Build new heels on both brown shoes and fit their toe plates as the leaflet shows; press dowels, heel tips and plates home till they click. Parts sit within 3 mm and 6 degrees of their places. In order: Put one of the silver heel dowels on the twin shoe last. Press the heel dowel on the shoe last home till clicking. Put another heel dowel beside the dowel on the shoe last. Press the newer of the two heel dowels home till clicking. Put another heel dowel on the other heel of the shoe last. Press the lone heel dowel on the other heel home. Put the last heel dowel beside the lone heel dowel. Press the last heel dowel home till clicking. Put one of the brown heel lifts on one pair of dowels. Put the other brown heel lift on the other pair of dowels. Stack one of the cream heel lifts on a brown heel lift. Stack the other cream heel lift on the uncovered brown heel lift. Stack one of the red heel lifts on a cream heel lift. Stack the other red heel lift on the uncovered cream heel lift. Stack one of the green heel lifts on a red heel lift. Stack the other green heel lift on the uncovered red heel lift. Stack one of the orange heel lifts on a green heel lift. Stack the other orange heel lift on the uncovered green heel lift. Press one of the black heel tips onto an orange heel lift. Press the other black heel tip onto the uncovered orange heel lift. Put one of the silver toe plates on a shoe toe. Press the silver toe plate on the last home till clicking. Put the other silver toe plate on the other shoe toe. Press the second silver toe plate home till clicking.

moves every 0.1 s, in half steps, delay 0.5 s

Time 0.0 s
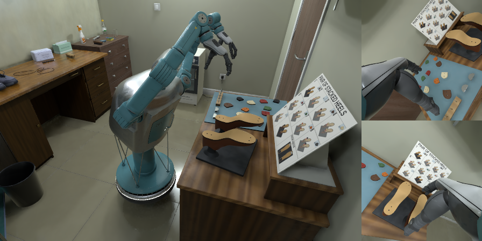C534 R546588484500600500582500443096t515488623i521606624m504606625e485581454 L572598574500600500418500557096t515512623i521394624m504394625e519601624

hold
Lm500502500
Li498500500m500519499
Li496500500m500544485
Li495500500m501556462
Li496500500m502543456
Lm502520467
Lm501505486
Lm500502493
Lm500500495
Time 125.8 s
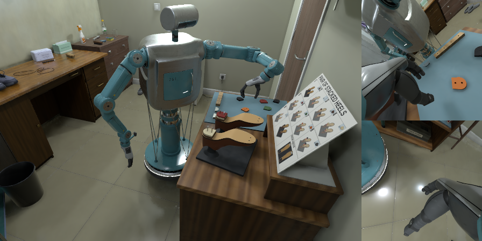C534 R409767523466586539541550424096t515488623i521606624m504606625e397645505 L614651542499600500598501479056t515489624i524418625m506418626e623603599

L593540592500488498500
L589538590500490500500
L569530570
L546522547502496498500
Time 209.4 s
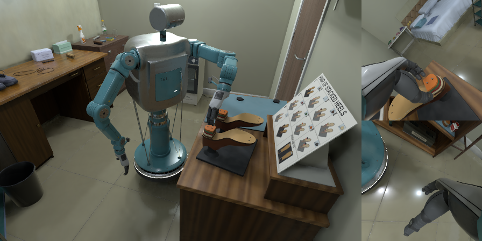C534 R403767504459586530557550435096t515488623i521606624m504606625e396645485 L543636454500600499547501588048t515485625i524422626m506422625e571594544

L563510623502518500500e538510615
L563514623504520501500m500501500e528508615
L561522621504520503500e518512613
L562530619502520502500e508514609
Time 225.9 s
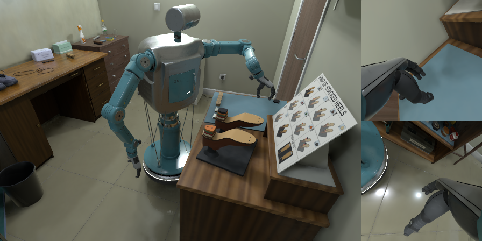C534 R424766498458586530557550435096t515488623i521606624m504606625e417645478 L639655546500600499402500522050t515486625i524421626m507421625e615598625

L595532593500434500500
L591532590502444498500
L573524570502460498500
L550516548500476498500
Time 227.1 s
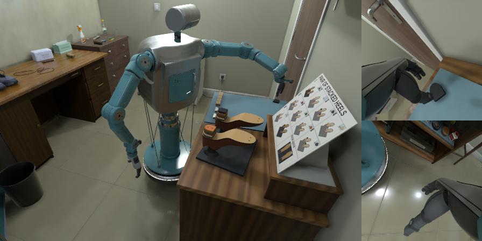C534 R424767498458586530557550435096t515488623i521606624m504606625e417645478 L682669589500600501440500420050t515486625i524421626m507421625e617601618

L501520496
L501540492498502500500
L499550494
L500546498500502500500
L500536500
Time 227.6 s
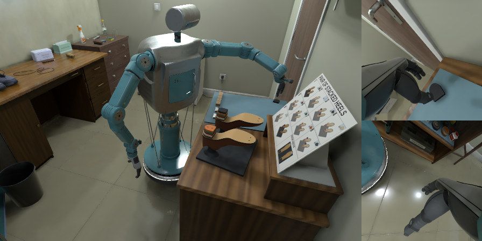C534 R424766498458586530557550435096t515488623i521606624m504606625e417645478 L682669588501600501440501420050t515486625i524421626m507421625e617601618

L500526500
L500518500
L500512500
L500506500
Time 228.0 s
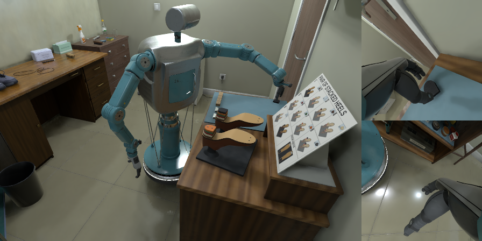C534 R424767498458586530557550435096t515488623i521606624m504606625e417645478 L682677587501600500439500421050t515486625i524421626m507421625e617604616

hold
hold
Lt500495500i500505500m499505500
hold
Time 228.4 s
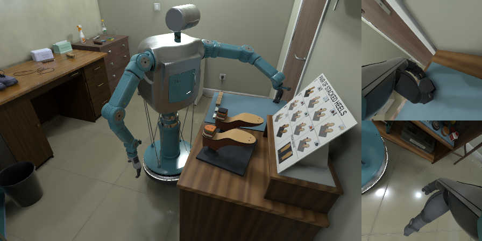C534 R424766498458586530557550435096t515488623i521606624m504606625e417645478 L682682587500600500439501421050t515486625i524421626m507421625e617606614

Li500506500m500505500
Lt500495500i500506500m500505500
L500504502500500500500t500500499i500506500m501500500
Lt500499500i500501500m500501500
Lt500494499i499502499m500502499
L500504500t501489499i499503499m500504499
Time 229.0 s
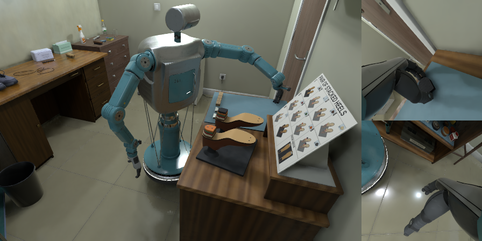C534 R424767498459586530557550435096t515488623i521606624m504606625e417645478 L682682587500600500439500421046t515484625i524424626m506424625e617607614

hold
hold
Li499504499
hold
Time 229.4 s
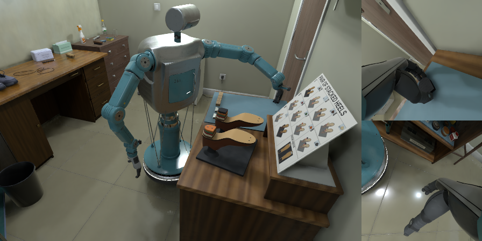C534 R424767498459586530557550435096t515488623i521606624m504606625e417645478 L682682587501600500439500421043t515485624i525428626m507426625e617607614

hold
L500472502
L500438502
L500408500
L500398500
L502392500
L500390500e500464512
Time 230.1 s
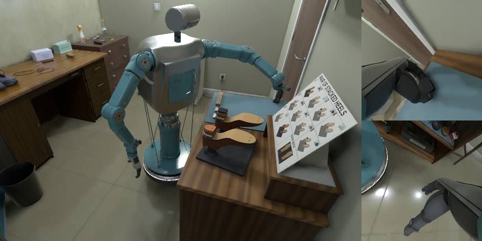C534 R424767498459586530557550435096t515488623i521606624m504606625e417645478 L682683587500600500439500421042t515484624i524428625m507426625e617607614

L500390500
L500394500
L500410500
L500430500
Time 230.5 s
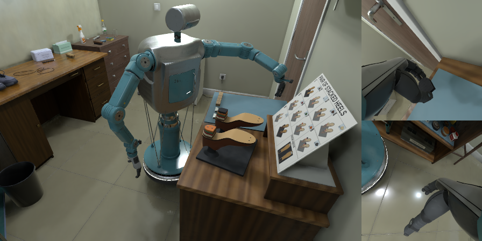C534 R424766498459586530557550435096t515488623i521606624m504606625e417645478 L682666587501600500439500421041t515483624i524428625m507426625e617601619

L500460500
hold
hold
hold
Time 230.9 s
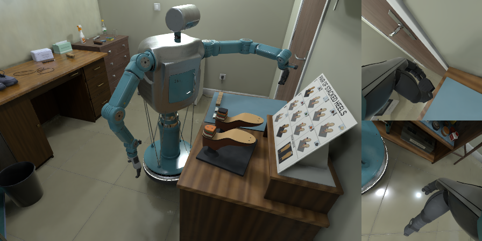C534 R424767498458586530557550435096t515488623i521606624m504606625e417645478 L682643587501600500439500421041t515483624i524429625m507426625e616595621

B499497497
B499488488
B498476475
B496463462
